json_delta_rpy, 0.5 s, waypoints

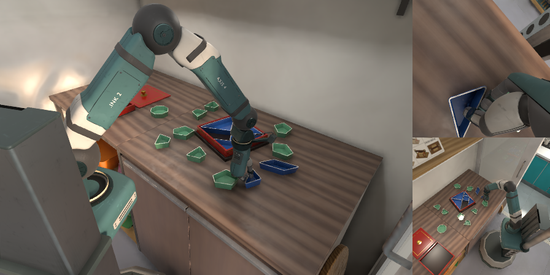R 378 -384 25, 55 -24 -80, -73 33 -60, 0, tips 34 48 120, 20 51 123, 5 40 64. Base. Camera -333 -409 640, 81 20 -56, 25 -97 1

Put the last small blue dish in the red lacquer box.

{"arm": {"position": {"x": 16.1, "y": 11.9, "z": 70.0}, "rotation": {"roll": 0.0, "pitch": 0.0, "yaw": 5.0}, "thumb": {"thumb_x": -7.1, "thumb_y": 9.3, "thumb_z": -4.0}, "index": {"index_x": 0.0, "index_y": -4.9, "index_z": -1.9}, "middle": {"middle_x": 0.0, "middle_y": 1.5, "middle_z": 2.6}}}
